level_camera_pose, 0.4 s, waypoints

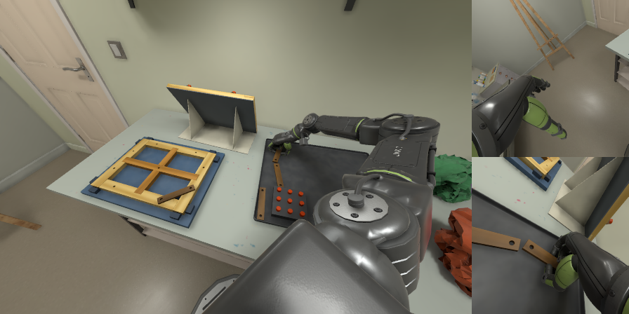R 210 547 566, 1 100 -1, -92 1 39, 10, tips 18 29 106, 18 64 108, 6 43 68, -10 40 61, -21 40 55. L -524 126 -142, 0 100 0, 96 0 -28, 96, tips 15 12 123, 21 -106 124, 4 -106 125, -13 -107 122, -28 -104 102. Base. Head -38 45. Camera 548, 0 71 71, 100 0 0
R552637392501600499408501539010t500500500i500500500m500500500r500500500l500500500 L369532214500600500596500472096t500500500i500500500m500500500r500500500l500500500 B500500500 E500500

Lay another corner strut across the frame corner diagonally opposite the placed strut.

R545626388501600499408501540000t500505498i501494498m500500496r500501496l500501497 L369532215
